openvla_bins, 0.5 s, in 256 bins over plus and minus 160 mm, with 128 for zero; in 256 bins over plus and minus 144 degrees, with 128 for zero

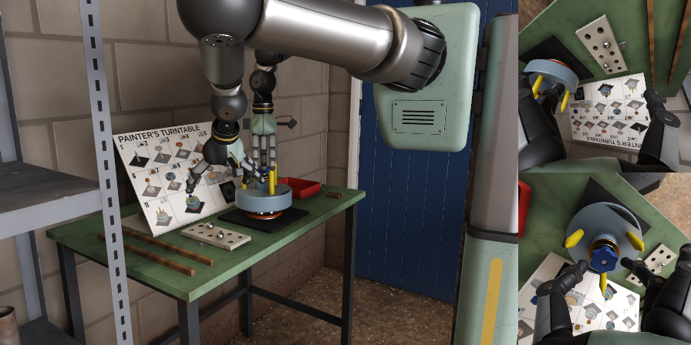R 13 -28 1192, 1 97 23, 0 23 -97, 48, tips 0 -34 145, 23 102 130, 0 32 147, -23 102 129. L -97 26 978, -15 71 69, -92 14 -35, 122, tips 0 71 145, 23 -102 129, 0 -69 147, -23 -102 129. Base. Camera 425, -1 -97 -24

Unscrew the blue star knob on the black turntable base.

127 134 130 129 181 141 98 128 128 128 128 128 128 128 128 128 128 128 128 128 128 128 128 128 128 247 128 128 128 128 128 128 128 128 128 128 128 128 128 128 128
